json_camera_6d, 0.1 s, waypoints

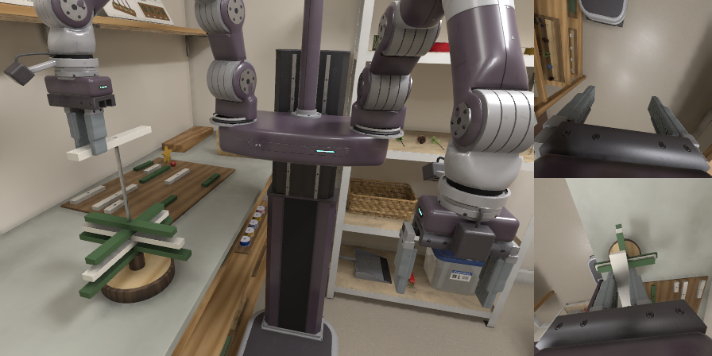R -322 -58 566, -3 92 39, -97 -13 23, 23. L 234 146 414, -2 92 39, 98 10 -19, 94. Base. Camera 531, 2 -92 -39
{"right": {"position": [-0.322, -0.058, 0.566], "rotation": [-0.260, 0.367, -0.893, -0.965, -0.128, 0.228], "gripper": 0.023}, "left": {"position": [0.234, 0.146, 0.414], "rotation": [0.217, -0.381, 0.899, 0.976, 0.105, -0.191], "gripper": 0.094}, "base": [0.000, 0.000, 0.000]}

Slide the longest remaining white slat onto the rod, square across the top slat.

{"right": {"position": [-0.323, -0.050, 0.569], "rotation": [-0.260, 0.368, -0.893, -0.965, -0.128, 0.228], "gripper": 0.000}, "left": {"position": [0.234, 0.146, 0.414], "rotation": [0.217, -0.380, 0.899, 0.976, 0.105, -0.191], "gripper": 0.094}, "base": [0.001, 0.000, 0.000]}
